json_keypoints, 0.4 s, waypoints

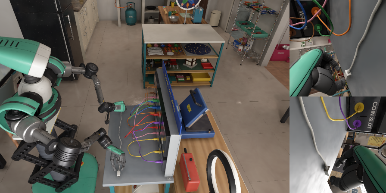R 469 -263 815, 1 -77 -64, 100 1 0, 14, tips 15 27 125, 15 67 125, 6 44 74, -10 40 67, -21 39 59. L 466 248 814, 1 77 -64, -100 1 0, 13, tips 15 -27 124, 15 -67 125, 7 -44 74, -10 -40 66, -21 -39 59. Base. Camera 566 -889 1840, 5 78 -62, 100 -6 2
{"right": {"points": [467.9, -171.0, 892.3, 451.9, -263.3, 815.5, 485.4, -262.9, 815.4], "thumb": [15.1, 26.9, 124.6], "index": [15.0, 67.0, 125.2], "middle": [5.8, 43.8, 74.1], "ring": [-9.7, 40.2, 66.5], "little": [-21.1, 38.7, 59.4]}, "left": {"points": [465.1, 155.8, 890.7, 449.8, 248.1, 813.8, 482.6, 247.7, 813.8], "thumb": [15.0, -27.3, 124.1], "index": [15.4, -66.6, 125.1], "middle": [6.5, -43.6, 74.2], "ring": [-10.1, -40.1, 65.8], "little": [-21.4, -39.2, 59.4]}, "base": [0.0, 0.0, 0.000]}

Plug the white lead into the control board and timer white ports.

{"right": {"points": [467.4, -172.7, 870.9, 453.4, -264.2, 793.0, 483.9, -263.8, 793.1], "thumb": [15.1, 30.9, 124.6], "index": [15.0, 65.0, 125.2], "middle": [5.7, 43.8, 73.7], "ring": [-9.8, 41.0, 66.0], "little": [-20.9, 38.7, 59.4]}, "left": {"points": [464.6, 155.7, 869.4, 450.3, 247.9, 792.3, 481.4, 247.5, 792.3], "thumb": [15.0, -29.3, 124.1], "index": [15.4, -64.6, 125.1], "middle": [6.5, -43.5, 74.5], "ring": [-10.3, -40.3, 65.2], "little": [-21.4, -39.6, 59.3]}, "base": [-0.1, 0.1, 0.000]}
